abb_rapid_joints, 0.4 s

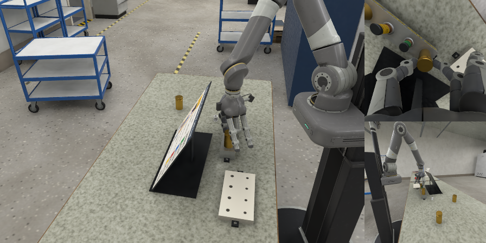R joints 61 31 61 136 -58 44 -84, 421 -35 115, 0 0 -100, -33 94 0, 34, tips 0 -30 176, 30 111 168, 0 27 178, -30 113 167. Torso joints 856. Base. Camera 652 1032 854, -3 -84 -54, -100 5 -2
MoveAbsJ [61.0,30.5,61.5,136.2,-58.0,44.0,-84.1], vmax, fine, tool0;
g_MoveTo 33.7;
Set_thumb [0.0,-30.4,175.7];
Set_index [30.3,111.3,167.9];
Set_middle [0.0,26.6,177.9];
Set_ring [-30.3,113.1,166.7];
Set_torso [856.4];
Set_base [0.0,0.0,0.0];

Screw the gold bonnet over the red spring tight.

MoveAbsJ [53.9,25.8,53.1,135.9,-48.5,39.6,-45.6], vmax, fine, tool0;
g_MoveTo 18.7;
Set_thumb [0.0,-16.1,171.7];
Set_index [30.3,108.5,169.6];
Set_middle [0.0,7.1,171.4];
Set_ring [-30.3,103.2,172.5];
Set_base [-0.2,0.0,0.0];
